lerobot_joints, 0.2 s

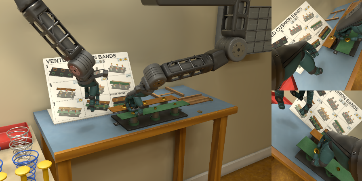R joints -6 2 -90 83 -45 -73 82, 101 164 53, 4 0 -100, 95 31 4, 15, tips 17 26 107, 18 68 108, 6 43 72, -10 41 64. L joints -12 88 -81 125 -64 -42 121, 112 332 110, -1 -1 -100, -94 34 0, 51, tips 15 -14 125, 24 -80 125, 7 -80 125, -10 -40 66. Torso joints 634. Base. Camera -888 511 500, 89 -32 -31, -34 -94 0
{"right_j1.pos": -5.8, "right_j2.pos": 1.6, "right_j3.pos": -90.1, "right_j4.pos": 83.2, "right_j5.pos": -45.4, "right_j6.pos": -73.3, "right_j7.pos": 81.9, "right_grip.pos": 15, "right_thumb_x.pos": 17.3, "right_thumb_y.pos": 25.6, "right_thumb_z.pos": 107.1, "right_index_x.pos": 17.6, "right_index_y.pos": 67.9, "right_index_z.pos": 108.3, "right_middle_x.pos": 5.8, "right_middle_y.pos": 43.0, "right_middle_z.pos": 72.2, "right_ring_x.pos": -10.0, "right_ring_y.pos": 40.5, "right_ring_z.pos": 64.0, "left_j1.pos": -12.0, "left_j2.pos": 87.5, "left_j3.pos": -81.3, "left_j4.pos": 124.7, "left_j5.pos": -64.4, "left_j6.pos": -42.1, "left_j7.pos": 121.4, "left_grip.pos": 53, "left_thumb_x.pos": 14.7, "left_thumb_y.pos": -13.7, "left_thumb_z.pos": 124.5, "left_index_x.pos": 23.6, "left_index_y.pos": -79.9, "left_index_z.pos": 125.5, "left_middle_x.pos": 6.6, "left_middle_y.pos": -79.9, "left_middle_z.pos": 125.2, "left_ring_x.pos": -9.9, "left_ring_y.pos": -40.1, "left_ring_z.pos": 66.0, "t1.pos": 634.4, "forward.pos": 0.0, "left.pos": 0.0, "turn_left.pos": 0.0}

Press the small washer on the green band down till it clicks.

{"right_j1.pos": -5.9, "right_j2.pos": 1.6, "right_j3.pos": -90.1, "right_j4.pos": 83.4, "right_j5.pos": -45.4, "right_j6.pos": -73.4, "right_j7.pos": 81.7, "right_grip.pos": 16, "right_thumb_x.pos": 17.3, "right_thumb_y.pos": 25.7, "right_thumb_z.pos": 107.3, "right_index_x.pos": 17.7, "right_index_y.pos": 68.2, "right_index_z.pos": 108.3, "right_middle_x.pos": 5.8, "right_middle_y.pos": 43.0, "right_middle_z.pos": 72.9, "right_ring_x.pos": -10.0, "right_ring_y.pos": 40.6, "right_ring_z.pos": 64.9, "left_j1.pos": -11.9, "left_j2.pos": 87.5, "left_j3.pos": -81.3, "left_j4.pos": 124.7, "left_j5.pos": -64.4, "left_j6.pos": -42.1, "left_j7.pos": 121.4, "left_grip.pos": 53, "left_thumb_x.pos": 14.8, "left_thumb_y.pos": -13.2, "left_thumb_z.pos": 124.5, "left_index_x.pos": 23.6, "left_index_y.pos": -79.7, "left_index_z.pos": 125.5, "left_middle_x.pos": 6.6, "left_middle_y.pos": -80.1, "left_middle_z.pos": 125.2, "left_ring_x.pos": -9.9, "left_ring_y.pos": -40.1, "left_ring_z.pos": 65.4, "t1.pos": 634.4, "forward.pos": 0.0, "left.pos": 0.0, "turn_left.pos": 0.0}
